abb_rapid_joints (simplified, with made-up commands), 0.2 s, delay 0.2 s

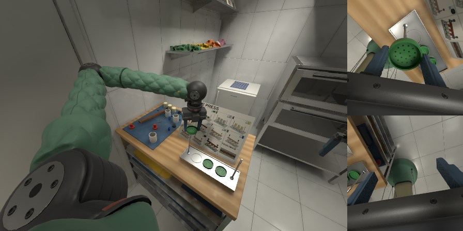R joints 93 53 -81 118 -84 99 -114, 670 -214 1200, 0 0 -100, 0 -100 0, 110. L joints 111 69 -109 136 -84 86 112, 535 299 1136, 0 0 -100, 72 -69 0, 59. Torso joints 761. Base. Head 42 34. Camera 128 60 1539, 61 55 -57, 67 -74 0
T_ROB_R: MoveAbsJ [92.7,52.7,-81.3,118.2,-83.7,98.6,-113.9], v10, fine, tool0;
T_ROB_R: g_MoveTo 110.0;
T_ROB_L: MoveAbsJ [111.4,69.2,-108.6,136.2,-84.4,85.7,111.9], v10, fine, tool0;
T_ROB_L: g_MoveTo 59.0;
Set_torso [761.4];
Set_base [0.0,0.0,0.0];
Set_head [42.0,34.2];

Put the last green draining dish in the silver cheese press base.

T_ROB_R: MoveAbsJ [92.6,52.8,-81.4,118.4,-83.8,98.4,-113.7], v10, fine, tool0;
T_ROB_L: MoveAbsJ [105.0,62.5,-110.8,135.4,-91.1,79.6,118.2], v300, fine, tool0;
T_ROB_L: g_MoveTo 55.6;
Set_torso [763.8];
